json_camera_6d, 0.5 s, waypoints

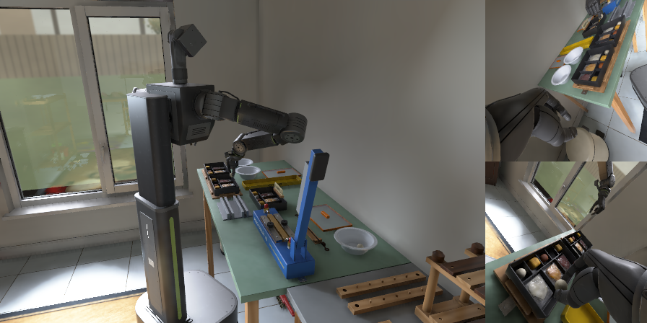R -54 59 1530, 2 95 31, -46 -27 85, 8, tips 12 24 105, 13 53 105, 5 37 60, -8 34 53, -18 33 48. L -316 -113 1968, 1 95 32, -97 -7 25, 5, tips 12 -26 104, 13 -52 106, 5 -36 63, -9 -34 55, -18 -33 50. Base. Camera 652, -2 -95 -32
{"right": {"position": [-0.054, 0.059, 1.530], "rotation": [-0.887, 0.160, -0.433, -0.461, -0.269, 0.846], "gripper": 0.008, "thumb": [0.012, 0.024, 0.105], "index": [0.013, 0.053, 0.105], "middle": [0.005, 0.037, 0.060], "ring": [-0.008, 0.034, 0.053], "little": [-0.018, 0.033, 0.048]}, "left": {"position": [-0.316, -0.113, 1.968], "rotation": [-0.261, 0.308, -0.915, -0.965, -0.069, 0.252], "gripper": 0.005, "thumb": [0.012, -0.026, 0.104], "index": [0.013, -0.052, 0.106], "middle": [0.005, -0.036, 0.063], "ring": [-0.009, -0.034, 0.055], "little": [-0.018, -0.033, 0.050]}, "base": [0.000, 0.000, 0.000]}

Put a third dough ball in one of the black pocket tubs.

{"right": {"position": [-0.148, 0.050, 1.613], "rotation": [-0.728, 0.229, -0.646, -0.686, -0.222, 0.693], "gripper": 0.000, "thumb": [0.013, 0.027, 0.104], "index": [0.013, 0.050, 0.104], "middle": [0.005, 0.036, 0.060], "ring": [-0.008, 0.034, 0.053], "little": [-0.018, 0.033, 0.048]}, "left": {"position": [-0.317, -0.113, 1.968], "rotation": [-0.261, 0.308, -0.915, -0.965, -0.068, 0.253], "gripper": 0.005, "thumb": [0.013, -0.026, 0.104], "index": [0.013, -0.052, 0.106], "middle": [0.005, -0.036, 0.063], "ring": [-0.009, -0.034, 0.055], "little": [-0.018, -0.033, 0.050]}, "base": [0.000, 0.000, 0.000]}
